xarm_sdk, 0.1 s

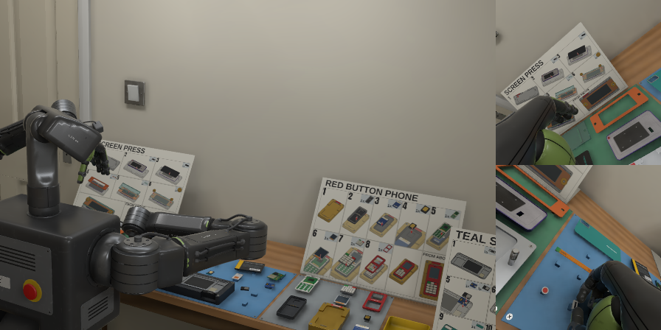R 405 -31 12, 0 1 -100, 100 -7 0, 1, tips 17 34 106, 18 57 108, 7 44 71, -10 40 63, -21 39 57. L 472 236 246, 0 0 -100, -100 0 0, 96, tips 15 12 123, 21 -106 124, 4 -106 125, -13 -107 122, -28 -104 102. Base. Camera -855 -837 726, 89 39 -25, 41 -91 6
right.set_servo_cartesian([404.9, -30.7, 11.9, -179.9, -0.4, 86.1])
right.set_gripper_position(10)
right.move_thumb(17.5, 34.3, 105.9)
right.move_index(18.4, 57.1, 107.8)
right.move_middle(6.7, 43.8, 70.6)
right.move_ring(-9.6, 40.0, 62.7)
right.move_little(-21.1, 39.4, 57.1)
left.set_servo_cartesian([472.4, 235.8, 246.1, 179.8, -0.1, -89.9])
left.set_gripper_position(850)
left.move_thumb(15.0, 12.0, 123.1)
left.move_index(21.1, -105.6, 124.2)
left.move_middle(4.0, -106.2, 125.3)
left.move_ring(-12.6, -106.9, 121.5)
left.move_little(-28.2, -104.4, 102.2)
base.move(0.0, 0.0, 0.0)

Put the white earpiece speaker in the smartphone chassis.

right.set_servo_cartesian([407.7, -40.6, 24.3, -181.3, -0.4, 86.1])
right.set_gripper_position(0)
right.move_thumb(17.5, 36.2, 104.7)
right.move_index(18.5, 54.0, 106.5)
right.move_middle(6.7, 43.9, 67.5)
right.move_ring(-9.6, 40.2, 60.6)
right.move_little(-20.6, 39.4, 55.1)
left.set_servo_cartesian([472.4, 235.9, 246.1, 179.8, 0.0, -89.9])
base.move(-0.2, 0.2, 0.0)
